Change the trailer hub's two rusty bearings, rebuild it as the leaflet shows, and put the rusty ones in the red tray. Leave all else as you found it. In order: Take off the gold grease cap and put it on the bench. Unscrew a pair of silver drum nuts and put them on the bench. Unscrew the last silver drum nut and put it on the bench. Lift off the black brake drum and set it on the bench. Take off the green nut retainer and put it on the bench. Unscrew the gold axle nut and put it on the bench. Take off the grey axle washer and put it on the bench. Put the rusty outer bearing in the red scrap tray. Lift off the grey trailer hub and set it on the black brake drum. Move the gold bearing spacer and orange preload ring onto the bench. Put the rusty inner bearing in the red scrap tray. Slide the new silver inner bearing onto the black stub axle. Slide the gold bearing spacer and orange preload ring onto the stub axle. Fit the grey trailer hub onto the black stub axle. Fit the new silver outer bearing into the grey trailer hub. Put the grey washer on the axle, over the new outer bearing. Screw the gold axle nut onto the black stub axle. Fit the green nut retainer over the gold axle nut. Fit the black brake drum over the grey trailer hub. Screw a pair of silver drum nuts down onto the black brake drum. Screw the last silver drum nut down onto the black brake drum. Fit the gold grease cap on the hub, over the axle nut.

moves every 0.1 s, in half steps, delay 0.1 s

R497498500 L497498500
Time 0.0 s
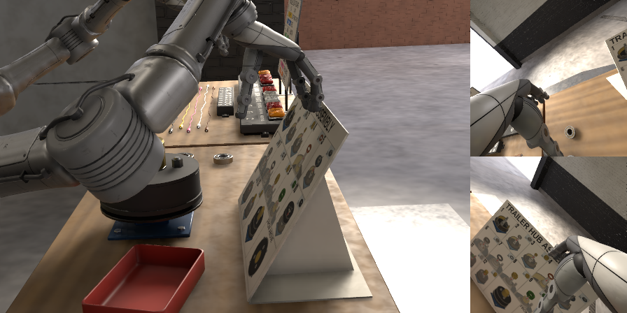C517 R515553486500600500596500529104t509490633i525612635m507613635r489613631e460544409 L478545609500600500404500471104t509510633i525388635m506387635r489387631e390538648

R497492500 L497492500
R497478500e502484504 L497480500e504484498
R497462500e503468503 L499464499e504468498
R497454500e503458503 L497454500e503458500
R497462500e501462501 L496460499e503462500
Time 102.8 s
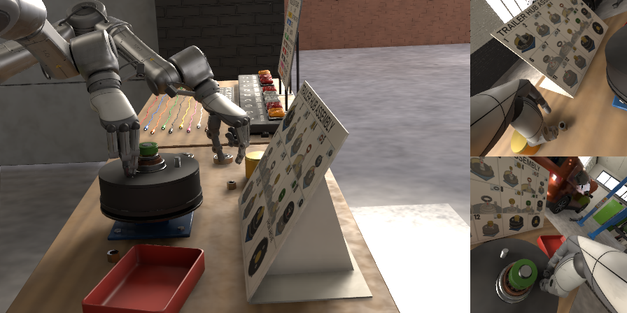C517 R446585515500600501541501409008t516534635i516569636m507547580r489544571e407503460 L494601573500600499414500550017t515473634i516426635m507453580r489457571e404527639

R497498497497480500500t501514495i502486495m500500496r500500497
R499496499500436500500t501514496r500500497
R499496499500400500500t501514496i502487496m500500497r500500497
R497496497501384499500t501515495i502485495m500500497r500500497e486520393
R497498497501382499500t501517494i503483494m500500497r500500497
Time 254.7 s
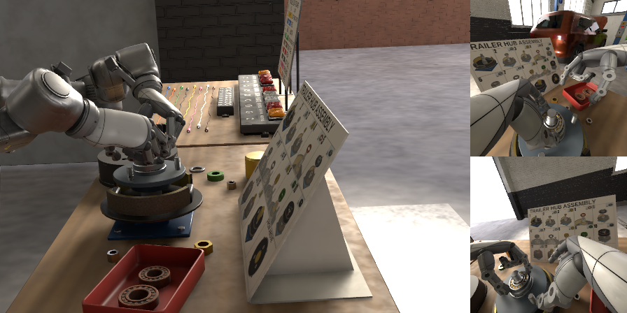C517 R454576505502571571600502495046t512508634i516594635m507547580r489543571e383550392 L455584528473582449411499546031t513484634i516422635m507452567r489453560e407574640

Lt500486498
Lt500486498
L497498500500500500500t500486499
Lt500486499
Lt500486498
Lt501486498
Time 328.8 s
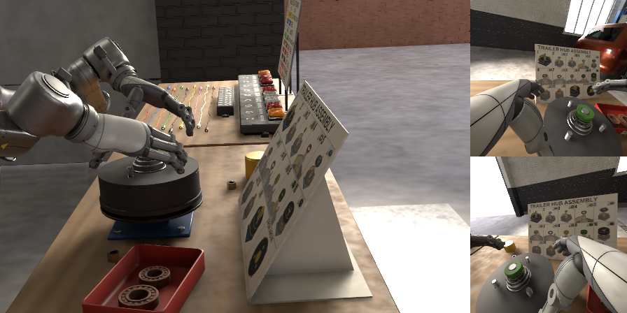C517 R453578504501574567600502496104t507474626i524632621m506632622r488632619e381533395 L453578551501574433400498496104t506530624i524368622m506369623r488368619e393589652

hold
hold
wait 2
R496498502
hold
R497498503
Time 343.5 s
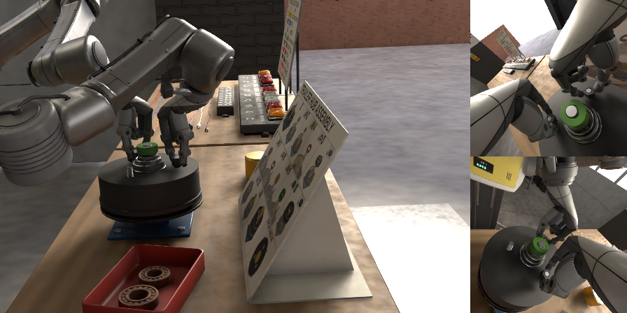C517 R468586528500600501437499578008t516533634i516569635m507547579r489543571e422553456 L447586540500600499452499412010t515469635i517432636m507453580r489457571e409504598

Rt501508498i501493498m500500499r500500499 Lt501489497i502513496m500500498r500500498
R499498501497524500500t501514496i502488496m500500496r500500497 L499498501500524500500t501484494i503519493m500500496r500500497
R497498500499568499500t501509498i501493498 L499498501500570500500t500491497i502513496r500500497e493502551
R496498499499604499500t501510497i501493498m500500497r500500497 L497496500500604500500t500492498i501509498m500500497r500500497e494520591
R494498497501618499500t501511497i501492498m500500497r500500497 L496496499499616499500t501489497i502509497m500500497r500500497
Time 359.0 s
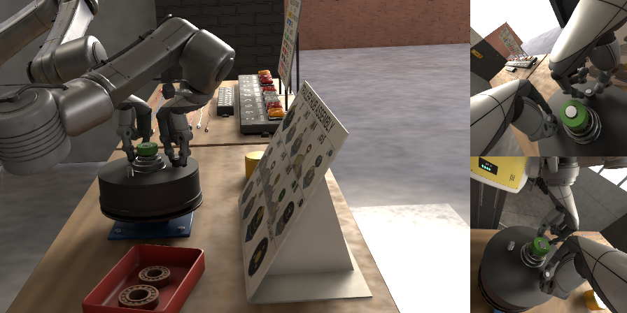C517 R468586528500600501435499576009t516532634i517568636m507547580r489544571e422549455 L447586540500600499454499411009t516467635i517432636m506453580r489456571e409504597

Rt501510497i502489496m500500497r500500497 Lt502486496i502512496m500500497r500500497e494490483
R497498500497532500500t502517495i503483494 L497498500501532501500t501483494i502515494
R499498499497578500500t502518494i503483494m500500496r500500497e485500417 L497496500500578500500t501484495m500500496r500500497
R497496497500608500500t501519494m500500497r500500497 L497496500500608500500t501482495i502516495m500500497r500500497e497524602
R497496497501618499500t501518494i502484494m500500497r500500497 L497496500499618499500t502481494i503517494m500500497r500500497
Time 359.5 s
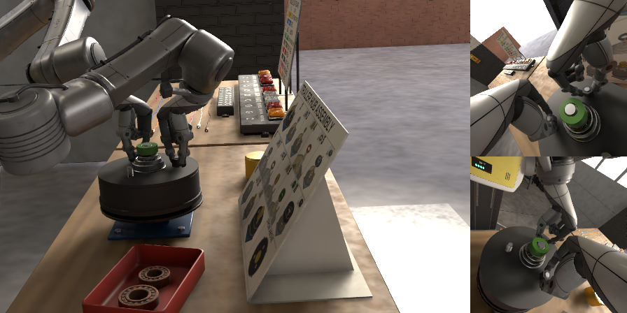C517 R468586528500600499450501587006t516534634i517565635m507547577r489544568e421549450 L447586540500600500438500421005t516465634i517434635m506453577r489456568e407501598

R496498499503616500500t501517495m500500497r500500497e462466406 L497496503499616499500t502481494m500500497r500500497
R497498500504612498500t501517495m500500497r500501497 L497496503499612499500t501481494m500500497r500499497e476538618
R496498499503610497500t501517495m500500497r500501497 L496498502497610500500t502481494m500500497r500499497
R494498500501608499500t501517494m500500497r500501497 L497498503497610500500t502481494m500500497r500499497
R496498502503592497500t501510497i502490497m500500499r500500499 L497496503497594500500t501489497i502511497m500500499r500500499e471532577
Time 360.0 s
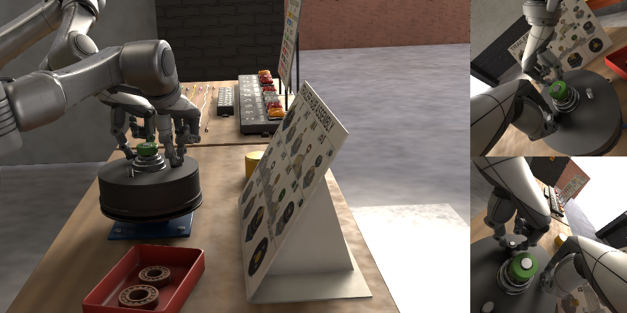C517 R468586528499600499546501589005t516535634i517565635m507548572r489545564e413539430 L446586540500600501400500509005t516464634i517434635m507453572r489455564e403509627

R496496502503554497500t500501500i500498500m500500501r500499501 L499496501496554499500t500499500i500502500m500500501r500501501
R496496499501520499500t500499500i500501500m500500502r500499502 L499496501497520500500t500501500i499500500m500500502r500501502
R497498500500504500500t500499500 Lt500501500
Rt500499500i500500499 Lt500501499i500500499
Rt500498500 Li501500499
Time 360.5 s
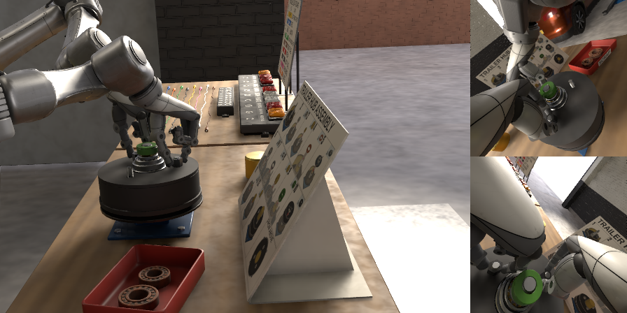C517 R468586528500600500579500561008t516533634i517567635m507548573r489544564e412536430 L446586540500600500414500551008t516466635i516432636m507453573r489456564e399513637

Rt499496500i499503500 Lt499504500i500496500
Lt499505500i500495500m500500502r500500503
Rt500498500i500503500r500500501 Li499495500r500500505
R499498499500490500500i500503500m500500502r500500504 L499498499500490500500i500498500m500499504r500500506
R499498499500454500500r500500505 L499500499500454500500m500500502
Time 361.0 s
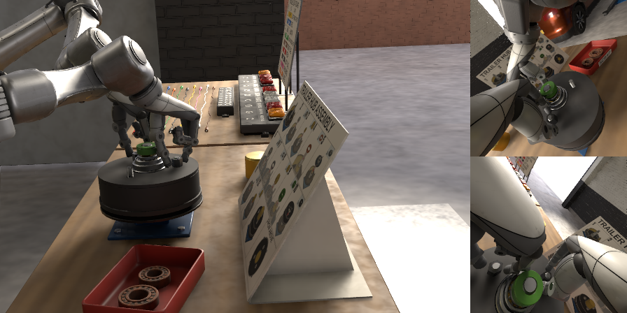C517 R468586528500600500579500561013t515529634i516569635m507548573r489544564e412536430 L446586540500600500414500551015t515471634i517427635m507453574r489456567e399513637

R497498497500418500500i500502500m500500502r500500505 L497500497500416500500i500501500m500500502e528478436
R498498496500398500500m499500502 L497498497501396499500m500500502r500500501
R499498499501392501500t500499500m499500502r500500502 L497498497501392499500m500500502
R499496501501388501500m500500502 L497498497503390500500m500500502e531464380
R497498503501384501500t500500501i499501500m500500504 L499498499503386500500m500500502
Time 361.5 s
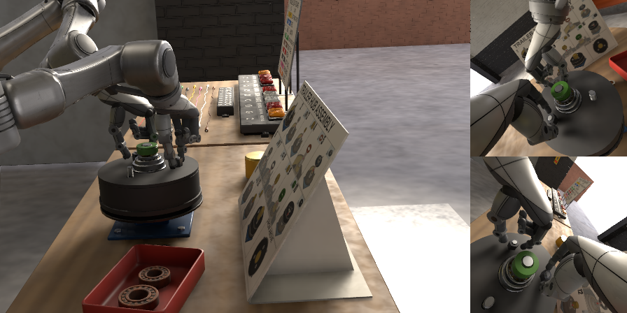C517 R468586527500600499525501597014t515529634i517572635m507547576r489544570e414541431 L446586540500600499401500486016t515472634i517427635m507453578r489456571e404508622

R497498503501382501500t501504500i500498500 L499496499503384500500t501497500i500504500
R497498503500382503500i500494500 L496498499503384500500t501496500i500505500e517488386
R494498503499414501500t501505500m500500501 L494498500504414501500i500505500m500500501
R494496503499458501500t501504500i500496500 L494498500504458501500t501497500i500505500
R494496500497488500500i500501500 L496498499503488500500t500501500i500503500
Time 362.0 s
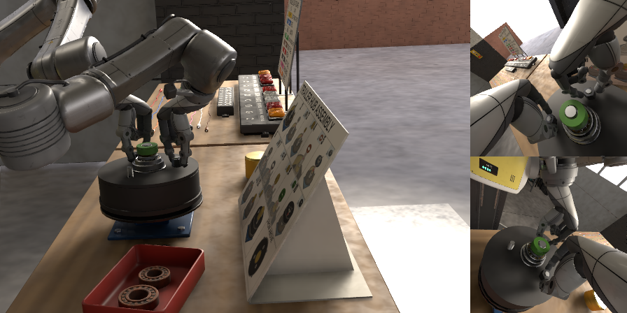C517 R468586528500600501435499576009t516532634i517568635m507547580r489544571e422548456 L447586540500600499454499411010t515468634i517431636m507453580r489456571e408502596

Rt500502499i500498499 L497498500t500496499i500505498m500500499
R497498500497532500500t501508498i501491498m500500498r500500498 L497498500500532500500t500491498i501510497m500500496r500500497
R497498500500578500500t501512497i502488497m500500496r500500497e484498413 L497498500500578500500t500493498i501507497
R497498497500610500500t501512497i501490498 L497498500500608500500t500493498i501507498m500500497r500500497
R496498499501618499500t501513496i502489496m500500497r500500497 L494498500500616500500t500491498i501508498m500500497r500500497e486524611
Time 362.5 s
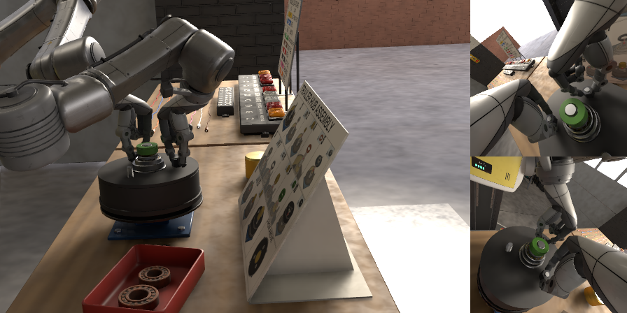C517 R468586528500600499450500587007t516534634i517566635m507547578r489544569e421547450 L447586540500600500438500422007t516467634i517435635m507452577r489456569e408503600

R497498500501616499500t501514495i502487495m500500497r500500497 L496498502499616499500t500490497i501511497m500500497r500500497
R497498500504612498500t501516495i502485495m500500497 L496498502497612500500t500489497i502513496m500500497r500500497e475538617
R496498502504608498500t501517494i502484494m500500497r500501497 L497498503497608500500t501487496i503515495m500500497r500499497
R494498500503604497500t501517495i502485495m500500497r500501497e485474481 L497498503497606500500t501486496i503517494m500500497r500499497
R494498503503592497500t501511497i502490497m500500498r500500499e501502501 L497498503497594500500t500491497i502511496m500500498r500500499
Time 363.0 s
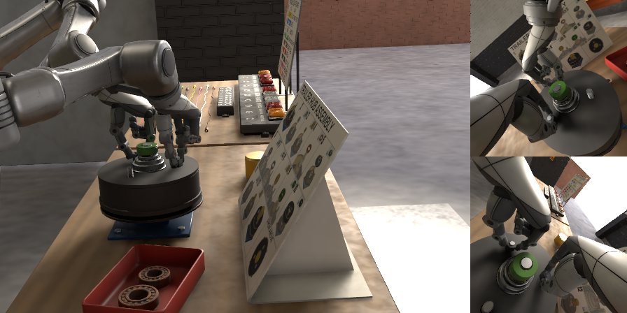C517 R468586528499600499546501589005t516535634i517566635m507547573r489544565e412537430 L446586540500600501400500509005t516465633i517435635m507452573r489456564e403510627

R496496502503556497500t500502499i500497499m500500501r500499501 L499498501497558500500t500498499i500502499m500500501r500501501
R496496502501522499500t500499500i500501500m500500502r500499502 Lt500501500i500499500m500500502r500501502
R497498500500506500500 L497498500497506500500t500501500
R497498500500490500500t500499500i500501500 L497498500499490499500t500501500i500499500
R497498500500450500500t500499500 L497500500500450500500t500501500i499499500e518490467
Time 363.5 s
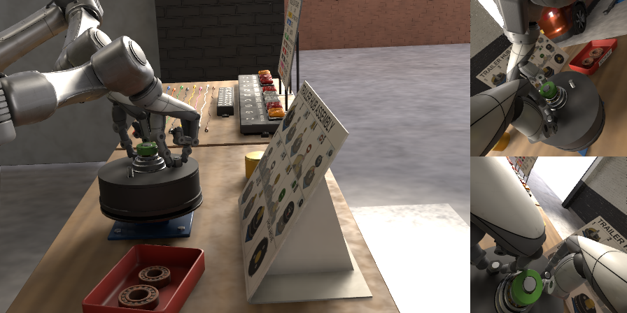C517 R468586528500600500579500561008t516533634i517567635m507547574r489544565e412537430 L446586540500600500414500551007t516466633i517433635m507452573r489456565e399514637

R499498499500414500500t500497500i500503500 L499500499500414500500t499503500i499497500
R500498497500396500500i500502500 L498498496500396500500t500502500e533466407
R499498499501392501500i500502500m500500502r500500502 L497498497501392499500
R499498501501388501500t500498500i500502500m500499503r500500504 L497498500503388500500i500499500m500500501r500500501
R499496501501384501500t500501500i499501500m500499506r500500506 L499496499503384500500t500501501i500501500m499501507r500500507e527468376
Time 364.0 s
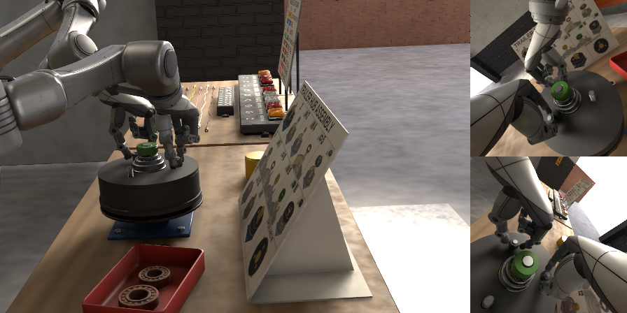C517 R468586528500600499523501597012t515530634i517569635m507548574r489544566e414541432 L446586540500600499401500484011t515469633i516430635m507452573r489456565e404508621

R497498503501382501500t501505500i500498500 L499496499503382500500t500498501i500504500
R494496503499384501500t501505500 L497496500504384501500t500497501i500505500
R494498503499416501500t501504500 L494498500504418501500t501496500i501505500
R494498503499460501500t501504500i500497500 L496498499503462500500t500497499i500503499
Rt500499500 L496498499503488500500t501490497i502509497m500500498r500500498
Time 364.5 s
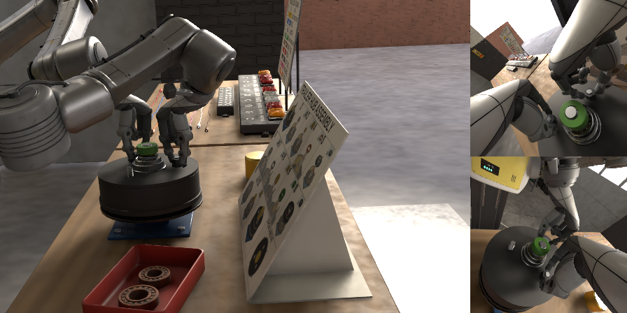C517 R468586528500600501434499576008t516533634i517569635m507546580r489544572e422548456 L447586540500600499455499411009t515468635i517432636m506453580r489456572e409504596

R496498499497500500500t500505498i500497499r500500499 L497498500503500500500t501484495i502516494m500500496r500500497
R497498500497536500500t501513496i501491497m500500497r500500497 L497498500500536500500t502483495i503518494r500500497e496500521
R497498500497582500500t502520494i502485495e482498411 L499498501500582500500t501483495m500500497r500500497
R496498499500612500500t502519494m500500496r500500497 L497496500500610500500t501483495m500500497r500500497
R496496499501618499500t501518494m500500497r500500497e462474386 L497496500499618499500t501482494m500500497r500500497
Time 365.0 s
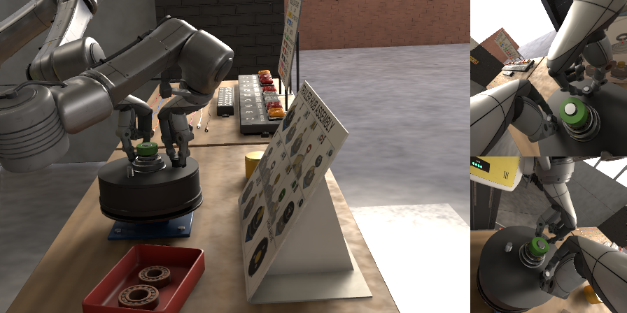C517 R468586528500600499452501588005t516535634i517565634m507547578r489544569e421548449 L447586540500600500437500423006t516466634i517435635m506453576r489456568e408503600

R497498500504616498500t501518494i502486495m500500497r500500497 L496498502497616500500t501483495m500500497r500500497
R496496502504612498500t501517495m500500497r500500497 L496498502497612500500t501483495m500500497r500499497e473540615
R494496500504608498500t501517494m500500497r500501497 L496498502497608500500t501484495i502517494m500500497r500499497
R493498502501606499500t501518494m500500497r500501497e488478486 L497498503497608500500t501484495m500500497r500499497
R494496503503588497500t500510498i501492498m500500499r500500499e503502506 L497498503497590500500t501491498i501510497m500500499r500500499
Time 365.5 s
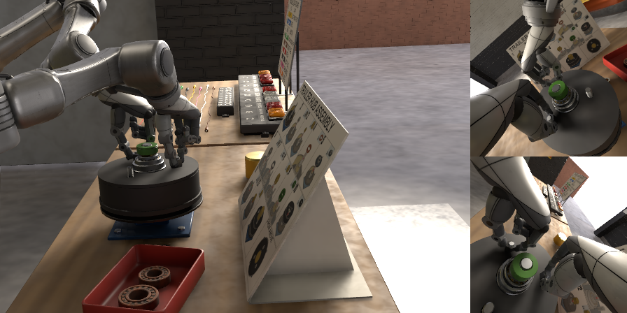C517 R468586527499600499548501588004t516535634i517565634m507547573r489544565e412538429 L446586540500600501401500511005t516465634i518434635m507453572r489455563e403511628

R497496503503550497500t500501500i500499500m500500502r500499502 L497496503497550500500t500499500i501501500m500500502r500501502
R496498502501518499500t500499500i500500499 L499498501497518500500t500501500i501500500m500500502
R496498502t500499500i500500499 Li500500499
R497498500500484500500t500499500i500500499 L499498501499482499500t500501499i500500499
R497498500500442500500t500499500i500501500 L497498500500442500500t500501500e519486460
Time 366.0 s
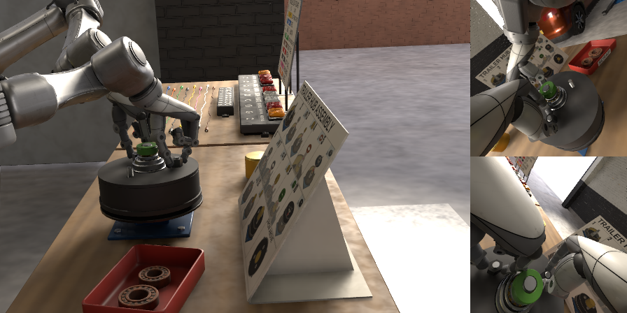C517 R468586528500600500579500561007t516534634i517567634m508547574r489544565e412538430 L446586540500600500414500551008t516466634i518432636m507453572r489456564e399515637

R499498499500410500500t500497499i500503500 L497498497500408500500t499504500i500496500
R500498497501396499500 L498498496500394500500
R500498497500392500500t500497499i500501500 L500498497501390499500m500500501e534462389
R500498500501386501500t500498500 L499498499503386500500i499499500m500501503r500500503
R497496503501382501500t500500501i499503501m499500506r500500506 L497498500503384500500t500498500m500500508r500500507e525468375
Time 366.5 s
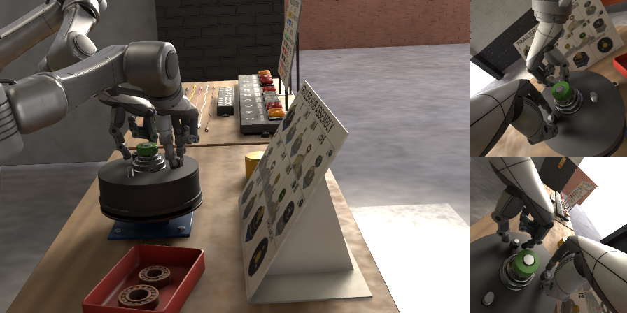C517 R468587528500600499519501598012t515530633i517570634m508547574r489544566e414543432 L446586540500600499402500480014t515470634i518428635m507453572r489456564e405509621

R496498502500380503500t500502501i499500501 L497498500503382500500t501495500i499503500
R496498502499388501500t501503501i500499501 L497498500504388501500
R494498503499428501500t501505500i500497500 L496498499504428501500t501496500i500504500
R494498503499470501500t501505500i501496500 L496498499503470500500t500501500i500504500
Rt501505500i500496500 Li500504500
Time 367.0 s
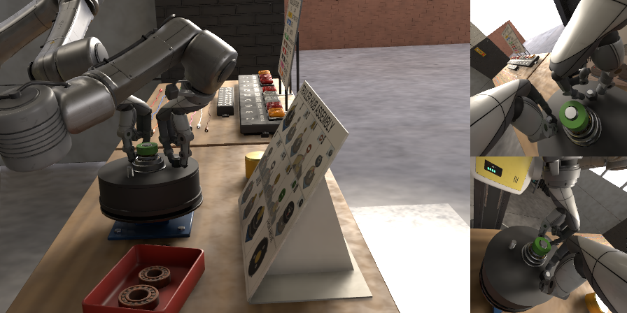C517 R468586528500600501434499575010t516532634i517570635m507547580r489544571e422549456 L447586540500600499456500410010t516468634i517431635m507453580r489456571e410504596

Rt500500499i500496500 Lt500499500i500502500
R497498500497508500500t501504499i500498499 L497498500501508501500t501493498i501505498m500500499r500500499
R497498500497546500500t501511497i501492497m500500498r500500498 L497498500500546500500t501490498i501507498m500500496r500500497e495502531
R499498499499588499500t502516496i502489496m500500496r500500497e479494403 L497498500500588500500t501491498i501507498
R497498497501612499500t501513497i501491498 L496498502500612500500t501491498i501507498m500500497r500500497
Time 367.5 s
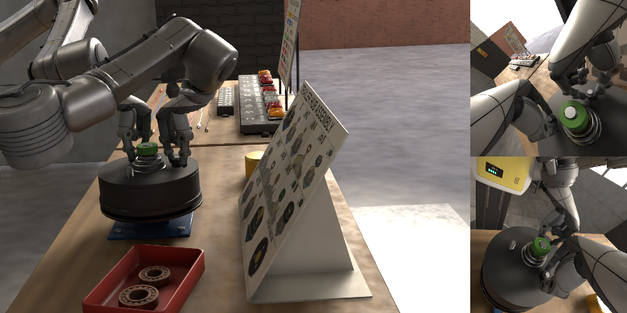C517 R468586528500600499441500581007t516533634i517567635m507547580r489544571e422548454 L447586540500600500447500415007t516466634i517434635m507453579r489456570e409504597

R496496499501618499500t501513496i502489497m500500497r500500497 L496498502500616500500t501490497i501509497m500500497r500500497
R496498502503614500500t501514496i502486496m500500497r500500497e462460418 L497498503497614500500t501488497i502511497m500500497r500500497e478536619
R496498502504610498500t501517494i502483494m500500497r500500497 L497498503497610500500t501486496i502514496m500500497r500500497
R494498500503608497500t501518494i502483494m500500497r500501497 L497498503497610500500t501484495i502515495m500500497r500499497
R493498502503606497500t501517494i502484494r500501497 L497498503497608500500t501484495e466538594
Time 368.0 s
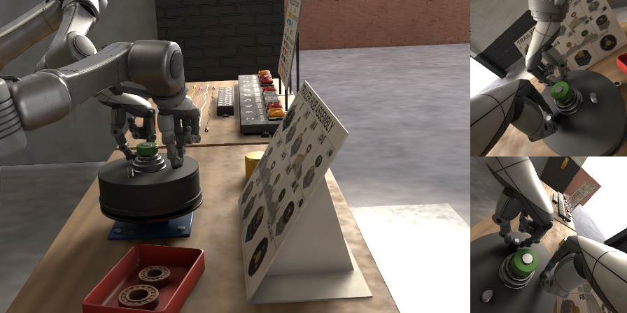C517 R468586528499600499535502594006t516535634i517566635m507547574r489544566e413540431 L446586540500600501400500496005t516464634i517434635m507452574r489456565e404510624

R494496503503580497500t500508498i501492498r500500499 L499498504496582499500t500493498i501508498m500500499r500500499
R496496502503542497500t500499500i501500500m500500501r500499502 L500498503496542499500t500501500i501500500m500500502r500501502
Ri500501500 Li501499500m500500502
Rt500499500i500501500 Lt500501500i500499500
R499498501500476500500t500499500i500501500m500500501 L497498500500476500500i500499500
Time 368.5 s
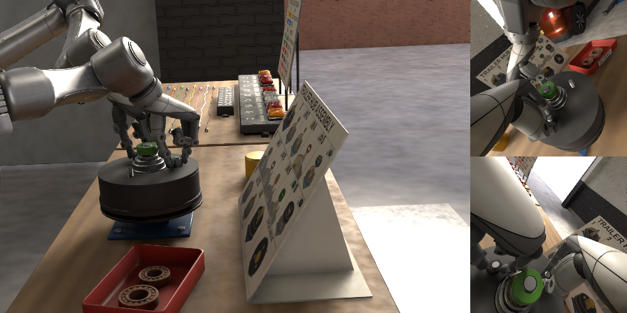C517 R468586528500600500579500561008t516533634i517567635m507547574r489544566e412535430 L446586540500600500414500551007t516466634i517433635m507452574r489456565e399515637

R499498501499438501500t500498500i500502500 L497498500500438500500t500501500i500498500
R500498497500408500500t499496500i499504500 L497498497500408500500t500504500i500496500e532474426
R500496497501398499500i499503500e517552514 L497500497500398500500i499496500
R499496499501396501500m500500502r500500502 L499498499501396499500
R497500500500390503500i500501500r500500503 L499498499503390500500t500502500m500500502r500500502e529466382
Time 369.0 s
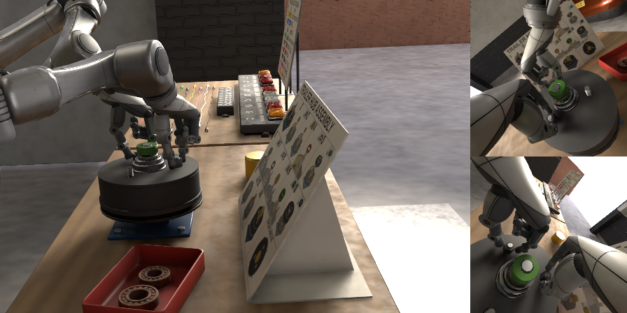C517 R468586528501600500536500593013t515529634i516571635m507547575r489544566e413539430 L446586540500600499400500499012t515469634i517429636m507452574r489456565e404511626

R497498503500384503500t501503500i500499500m500500505r500500505 L499498499503384500500t500498500i499502500m500501506r500500506
R496498502501380501500t501506500i500496500 L497498500503380500500t501495500i500505500e521478376
R496498502499388501500 L497498500504388501500t501496500i500506500
R496496502499426501500t501505500i500495500 L496496499504426501500t500501500i501506500
R496496504499468501500t500501500i500499500 L496498499503468500500t500497499i500503499
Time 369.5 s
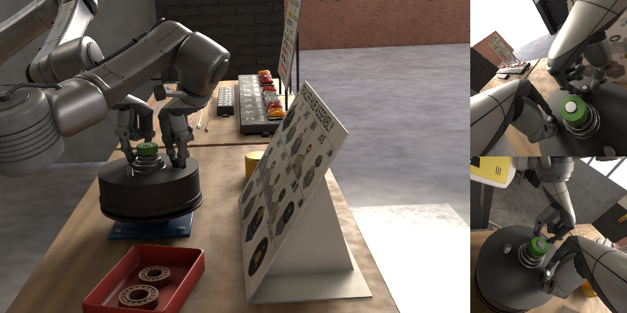C517 R468587527500600501442499582008t516533634i516569635m507547580r489543571e421549452 L447586540500600499446499416010t515469634i517431636m507453580r489456571e409504599

R496498502497492500500t500507498i501493498m500500499r500500499 Lt501491498i501508497m500500498r500500498e498496484
R496498499497504500500t501514495i502487495m500500496r500500497 L497496500503506500500t501484495i502514494m500500496r500500497
R497498500497546500500t502519494i503483494 L497496500501544501500t501482495i503517494r500500497e492494526
R497498500499590499500t502518494m500500497r500500497 L499498501500588500500t501483495i503517494m500500497r500500497
R496496499500614500500t502518494m500500497r500500497 L496496502499614499500t501483495m500500497r500500497
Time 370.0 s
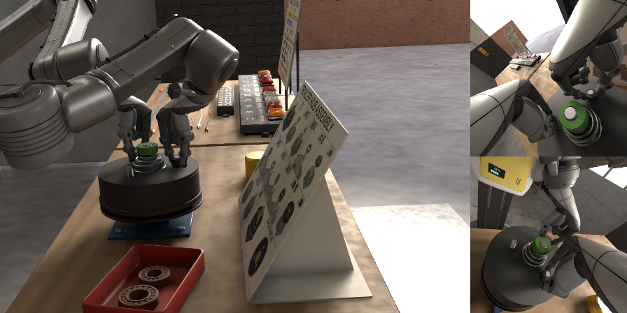C517 R468587528500600500440500580005t516535634i517566635m507547577r489544569e422549454 L447586540500600500449500414006t516466634i517435634m507453577r489456569e408503596

R496496499503618500500t501518494m500500497r500500497e463474393 L496498502499618499500t501483495m500500497r500500497e485526615
R497498500503614500500t501517494m500500497r500501497 L496498502499614499500t501483495m500500497r500499497
R496496499503610497500t501518494m500500497r500501497 L496496502499612499500t501483495m500500497r500499497
R496496502503608497500t501517494m500500497r500501497 L497498503497610500500t501484495m500500497r500499497e470544610
R496496502503608497500t501516495 L497498503497608500500t501485495
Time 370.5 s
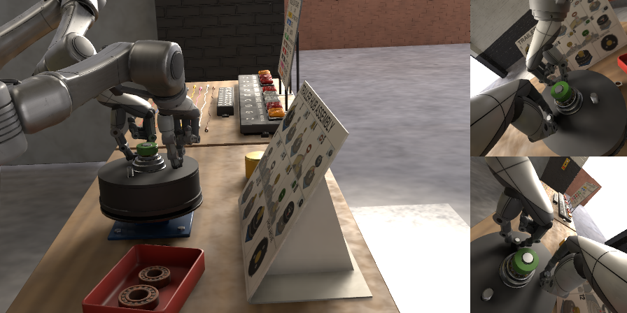C517 R468587527499600499534502594005t516536634i517566635m507548572r489544565e414541431 L446586540500600501400500496005t516465634i517434635m507453572r489455564e404508623

R496496502503582497500t501508498i501493498m500500499r500500499 L497498503497582500500t500493498i501508498
R496496502503542497500t500501500i500501500m500500502r500500502 L499496504497542500500t500501500i500501500m500500502r500500502
R496496502501514499500t500500499 L499496501497514500500i500499500
Rt500499500i500501500 Lt500501500
R499498501500474500500 L499498501500474500500
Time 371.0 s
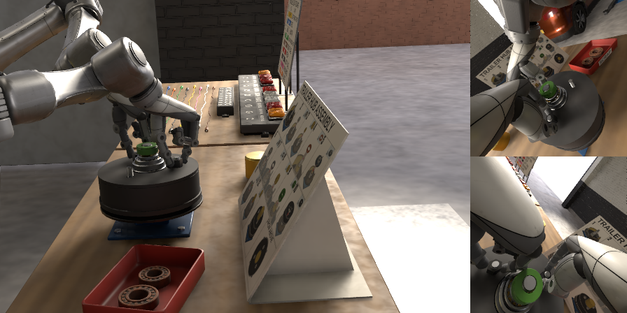C517 R468586527500600501580500561007t516534634i517567635m507547572r489545564e412536429 L446586540500600500414500551007t516467634i517432635m507453572r489455564e399514637

R497500500499434501500t500499500i500501500 L499500501500432500500t500501500i500499500e523484453
R500500497500404500500t500497500i500503500 L497500497500404500500t500503500i500497500
R501498496501394499500e522552523 L498498496500394500500
R501498499503390500500 L498498496501390499500t500503500m500500502r500501502e531462386
R497498500501386501500t500498500m500500502r500499502 L499498499503386500500i500498500r500501504
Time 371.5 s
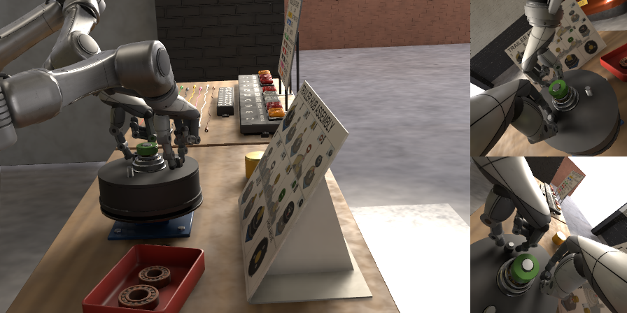C517 R468586528500600499534500594012t515531634i517570635m507548573r489545565e413541430 L446586540499600499400499496011t515469634i517430635m507453573r489455564e404509625

R496496502499382501500t501502500i499500500m499499508r501499507 L497496500503384500500t500498500i499502500m499500507r500501507
R496498502499380501500t501505500i499497500 L496498499503382500500t501496500i500504500e521482379
R496498504500394503500t501505500 L496498499504394501500i500504500
R496498504500434503500t501504500r500500501 L496498499504434501500t500497500i500505500
R496498502499474501500t500501500i500499500 L497496500503474500500t500499500i500501500
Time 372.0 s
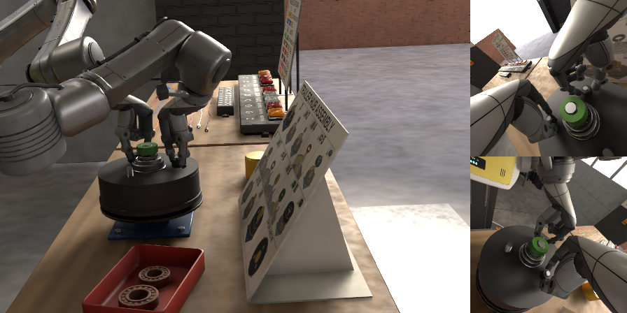C517 R468586528500600501440499580008t516534634i516570635m506546580r490544571e422549453 L447586540500600499449499414009t516468634i517432635m507453580r489456571e408503597

R496498499497494500500t501507498i501493498m500501498r500500498 Lt500494498i500506498m500500499r500500498
R496498499497512500500t501511497i502489497m500500496r500500497 L497498500503512500500t501488496i502511496m500500496r500500497
R497498500497554500500t500507498i501493498r500500497 L497500500500554500500t501484495i502514495r500500497
R497498500499596499500t501508498i501493498m500500497r500500497 L497498500500594500500t501484495i502514495m500500497r500500497
R497498500501616499500t501510497i501492497m500500497r500500497e469488382 L496498502500614500500t501484495i502514495m500500497r500500497e487518604
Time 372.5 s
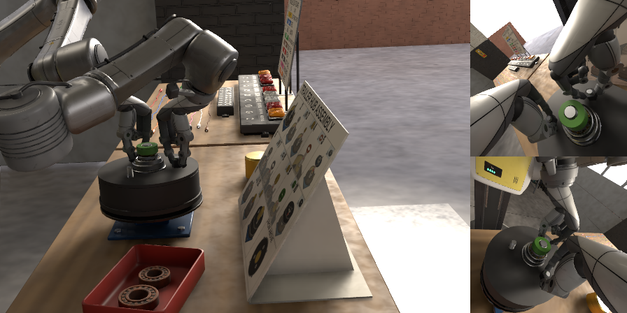C517 R468587528499600499442500582006t516535634i517567635m507547577r490544569e422549453 L447586540500600500446500416006t516466633i517435635m507453577r489456569e409503597

R497498500503618500500t501512497i501490497m500500497r500500497 L496498502500618500500t501485495m500500497r500500497
R497496500504614498500t501514495i501488496m500500497r500500497 L497498503497616500500t501484495i503515495m500500497r500499497e476534618
R497498500503610497500t501515495i502486496m500500497r500500497 L497498503497612500500t501485496m500500497r500499497
R496496502503608497500t501517494i502486495m500500497r500501497 L497498503497610500500t501485496m500500497r500499497
R496498502503604497500t501517494m500500497r500501497 L499498501497606500500t501486496i503517494m500500497r500499497
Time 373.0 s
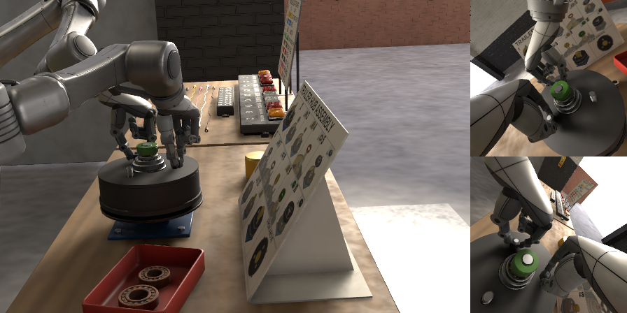C517 R468587527499600499538501593005t516535634i517567634m507547573r490544564e413541430 L446586540500600501400500500004t516464633i517434635m507453573r489455564e404509624

R497496503503574497500t502517494m500500497 L499498501496574499500t501486495m500500497r500499497
R496496504503534497500t502517495m500501497r499501498 L500498503496534499500t501485495m500499497r500499498e488510527
Rt502517495i502487496 Lt501485495r500499499
Rt502517494m500502499r499502499 Lt501485495
Rt502517494 Lt501485495i502515495
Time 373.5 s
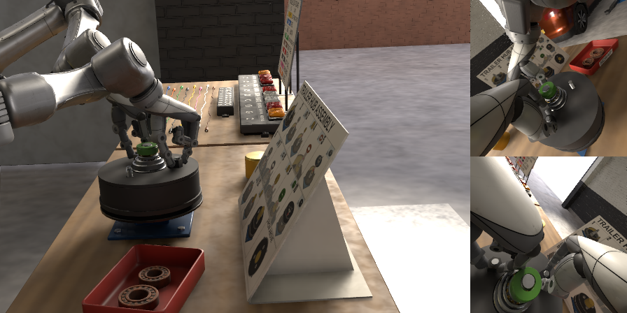C517 R468587527501600500579499561006t516535634i517566634m507548568r489545561e412537429 L446586540500600500413500550005t516464633i518435635m507452568r489454561e399514636

Rt502517494r500501500 Lt501485495
R499498501t502517494 L499498501t501485495
Rt502517494 Lt501485495
R497498503t502517495 Lt501485495
Rt502517495 Lt501485495
R499498501t502517495 L499498501t501485495
Rt502517494 Lt501485495
Rt502517494 Lt501485495
Rt502517494 Lt501485495
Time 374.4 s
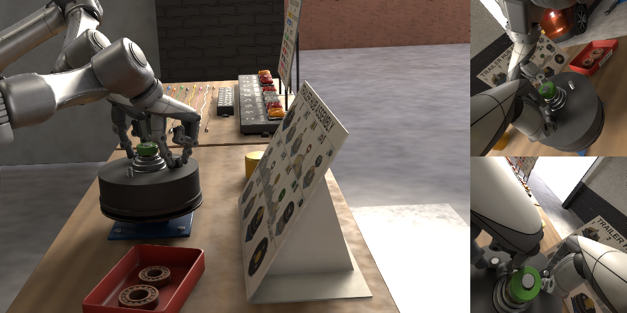C517 R468587527501600501579499562006t516535634i517566634m507549568r489547560e412538429 L446586539500600499413501550004t516464633i518435635m507452568r489454560e399514637

Rt502517494 Lt501485495
R497498503t501510497i501493498 Lt500492498i500508497
R494498506500502500500t500501500i500499500 L500498506500502500500t500499500i500501500
R496496507t500499500i500501500 Lt500501500i500499500
R496498507499502501500 L500498506500502500500
R496498504499482501500t500499500i500501500 L502500504500484500500t500500499i500499500
R497498500500442500500i500501500 L500500503501444501500t500500499
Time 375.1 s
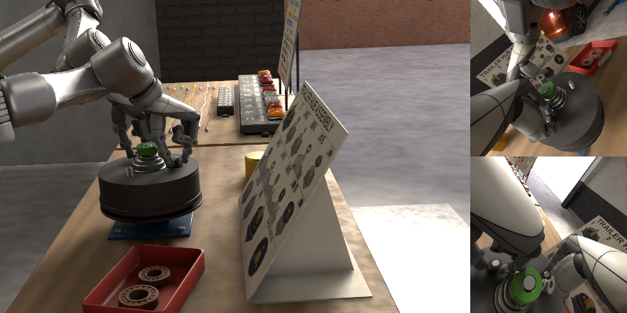C517 R468586527500600500580500561009t516533634i517568635m507549568r489547560e412537430 L446586540500600499414501551008t516466634i518433635m507452568r489454560e399514637

R500498497500410500500t500498500i500502500 L499500499501408501500t500503500i500498500e532474426
R501498496500396500500 L498498496501394499500i500499499
R499496499501392501500t500499499i500501500 L497498497501392499500
R497498500501386501500t500498500m500499503r500499503 L497498500503388500500i500498500m500501504r500501503e529466379
R497496503501382501500t500501501i499501501m500498512r501497511 L500498500503384500500t500500501i498499501m500501512r500503511
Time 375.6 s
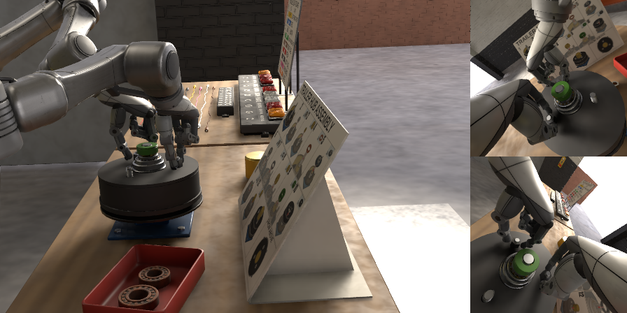C517 R468587527500600499520501598012t515531634i517570635m507549568r489547560e414542432 L447586540500600499402500481012t515469634i518430635m507452568r489454560e405508621

R497498503501380501500t500503501i499498501m500498512 L499496499503382500500t501497501i499502501m500501512e521478376
R496498502499388501500t501505500 L496496499503388500500i499504500
R494498503499426501500t501506500i500494500 L496496499504426501500t501495500i500507500
R496498502499468501500t501505499i501494499 L496498499504468501500t500497499i500504499
R497498500497492500500t501514496i502486496m500500497r500500498 Lt501490497i502511497m500500498r500500498
